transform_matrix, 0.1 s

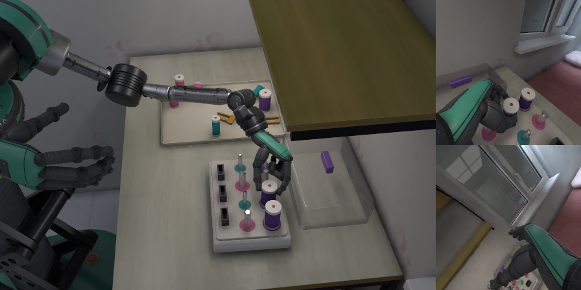R 466 -158 506, 51 84 -16, 84 -53 -10, 96, tips 15 -12 123, 21 106 124, 4 106 125, -13 107 122, -28 104 102. L 705 129 108, -1 -65 -76, -100 0 1, 20, tips 14 -23 124, 15 -70 125, 6 -45 63, -10 -43 56, -22 -42 51. Base. Camera 790 -550 946, -21 67 -71, 96 27 -3
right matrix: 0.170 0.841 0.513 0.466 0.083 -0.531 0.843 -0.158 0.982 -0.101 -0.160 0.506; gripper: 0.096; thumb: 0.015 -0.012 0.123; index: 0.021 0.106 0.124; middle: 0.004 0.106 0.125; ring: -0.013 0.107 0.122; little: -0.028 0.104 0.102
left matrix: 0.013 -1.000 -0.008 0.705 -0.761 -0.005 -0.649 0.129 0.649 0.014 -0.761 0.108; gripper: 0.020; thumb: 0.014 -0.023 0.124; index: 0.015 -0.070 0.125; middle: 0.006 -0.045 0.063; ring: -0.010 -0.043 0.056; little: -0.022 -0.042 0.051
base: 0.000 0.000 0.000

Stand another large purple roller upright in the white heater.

right matrix: 0.169 0.841 0.513 0.466 0.083 -0.531 0.843 -0.158 0.982 -0.100 -0.160 0.506
left matrix: 0.013 -1.000 -0.007 0.704 -0.761 -0.006 -0.649 0.129 0.649 0.014 -0.761 0.105; gripper: 0.005; thumb: 0.016 -0.035 0.121; index: 0.016 -0.059 0.123; middle: 0.007 -0.045 0.063; little: -0.021 -0.042 0.051
